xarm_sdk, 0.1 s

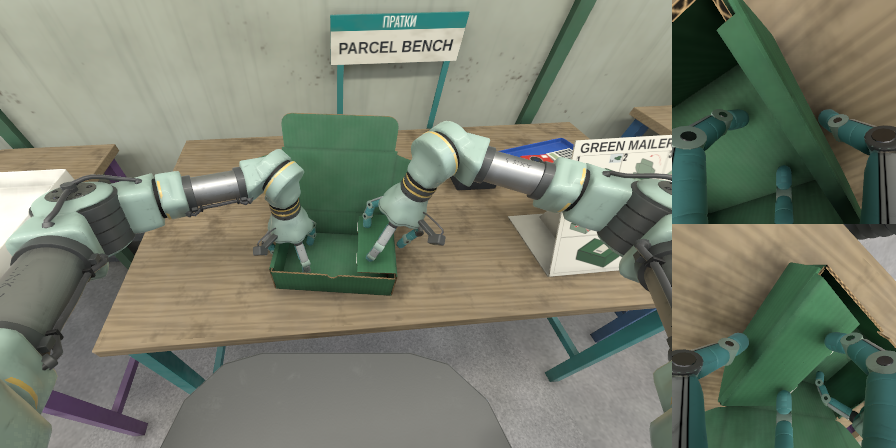R 505 -99 89, 2 30 -95, -5 95 30, 85, tips 0 -49 147, 46 28 146, -42 24 146. L 519 91 17, 0 -5 -100, 6 100 -5, 80, tips 0 48 147, 42 -24 147, -41 -24 147. Base. Head 0 48. Camera 102 -1 590, 67 0 -74, 0 -100 0
right.set_servo_cartesian([505.4, -98.8, 89.3, 162.8, 1.7, -177.5])
right.set_gripper_position(506)
right.move_thumb(0.0, -48.8, 146.7)
right.move_index(45.5, 28.5, 146.5)
right.move_middle(-41.8, 24.2, 146.4)
left.set_servo_cartesian([519.3, 90.7, 16.5, -177.0, 0.1, 176.5])
left.set_gripper_position(477)
left.move_thumb(0.0, 47.9, 146.5)
left.move_index(41.6, -24.4, 146.6)
left.move_middle(-41.0, -23.7, 146.6)
base.move(0.0, 0.0, 0.0)
head.move(0.0, 48.0)

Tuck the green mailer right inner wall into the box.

right.set_servo_cartesian([506.4, -103.5, 74.5, 172.8, 0.3, -183.8])
right.set_gripper_position(452)
right.move_thumb(0.0, -43.8, 146.7)
right.move_index(43.3, 25.4, 146.7)
right.move_middle(-37.8, 21.2, 146.4)
left.set_servo_cartesian([517.5, 93.4, 5.3, -177.4, 0.1, 176.3])
left.set_gripper_position(497)
left.move_thumb(0.0, 48.5, 147.5)
left.move_index(44.5, -23.5, 148.3)
left.move_middle(-43.0, -24.7, 146.6)
base.move(-0.1, 0.1, 0.0)
